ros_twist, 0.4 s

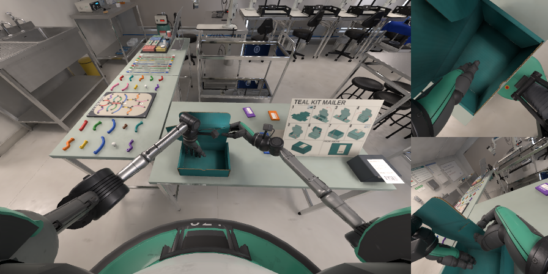R 497 -85 950, 4 95 -32, 100 -4 1, 1, tips 15 37 122, 20 51 124, 9 53 124, -12 57 120, -27 58 109. L 381 64 854, -69 21 -69, -66 19 72, 30, tips 55 -104 74, 27 -144 97, 5 -154 101, -18 -145 97, -39 -121 88. Base. Head 0 50. Camera 84 -1 1429, 63 0 -78, 0 -100 0

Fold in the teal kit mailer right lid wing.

right_twist: {linear: {x: 0.000, y: 0.000, z: 0.000}, angular: {x: 0.00, y: 0.00, z: 0.00}}
right_gripper: {position: 0.000}
right_thumb: {thumb_x: 0.000, thumb_y: 0.000, thumb_z: 0.000}
right_index: {index_x: 0.000, index_y: 0.000, index_z: 0.000}
right_middle: {middle_x: 0.000, middle_y: 0.000, middle_z: 0.000}
right_ring: {ring_x: 0.000, ring_y: -0.003, ring_z: 0.001}
right_little: {little_x: 0.000, little_y: -0.004, little_z: 0.000}
left_twist: {linear: {x: 0.000, y: 0.000, z: 0.000}, angular: {x: 0.00, y: 0.00, z: 0.00}}
left_gripper: {position: 0.015}
left_thumb: {thumb_x: 0.000, thumb_y: 0.000, thumb_z: 0.000}
left_index: {index_x: 0.000, index_y: 0.000, index_z: 0.000}
left_middle: {middle_x: 0.000, middle_y: 0.003, middle_z: 0.003}
left_ring: {ring_x: 0.000, ring_y: 0.000, ring_z: 0.000}
left_little: {little_x: 0.000, little_y: 0.000, little_z: 0.000}
cmd_vel: {linear: {x: 0.000, y: 0.000}, angular: {z: 0.000}}
head: {pan: 0.00, tilt: 0.00}
